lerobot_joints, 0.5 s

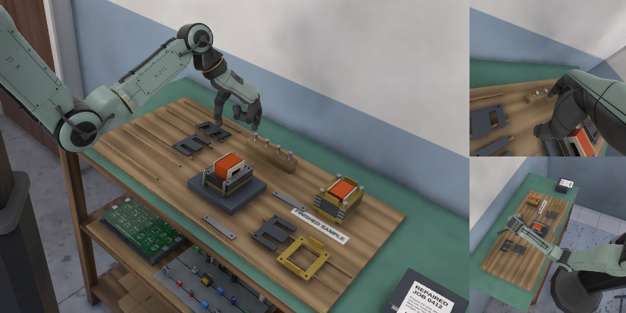R joints 56 21 96 -25 -90 38, 351 -541 116, -2 1 -100, -19 -98 -1, 51, tips 19 8 149, 19 104 150, 8 52 90, -13 48 79. Torso joints 717. Base. Camera -632 -325 744, 79 -18 -59, -16 -98 9
{"j1.pos": 56.4, "j2.pos": 21.1, "j3.pos": 95.8, "j4.pos": -25.2, "j5.pos": -89.6, "j6.pos": 37.9, "grip.pos": 45, "thumb_x.pos": 19.3, "thumb_y.pos": 8.0, "thumb_z.pos": 148.5, "index_x.pos": 19.5, "index_y.pos": 104.3, "index_z.pos": 150.1, "middle_x.pos": 7.9, "middle_y.pos": 52.4, "middle_z.pos": 89.7, "ring_x.pos": -13.3, "ring_y.pos": 48.3, "ring_z.pos": 79.4, "t1.pos": 717.4, "forward.pos": 0.0, "left.pos": 0.0, "turn_left.pos": 0.0}

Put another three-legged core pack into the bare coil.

{"j1.pos": 44.8, "j2.pos": 33.7, "j3.pos": 70.4, "j4.pos": -37.9, "j5.pos": -99.4, "j6.pos": 71.9, "grip.pos": 44, "thumb_x.pos": 19.5, "thumb_y.pos": 8.2, "thumb_z.pos": 148.6, "index_x.pos": 19.7, "index_y.pos": 104.3, "index_z.pos": 150.2, "middle_x.pos": 8.0, "middle_y.pos": 52.4, "middle_z.pos": 89.8, "ring_x.pos": -13.3, "ring_y.pos": 48.3, "ring_z.pos": 79.5, "t1.pos": 717.5, "forward.pos": 0.0, "left.pos": 0.0, "turn_left.pos": 0.0}
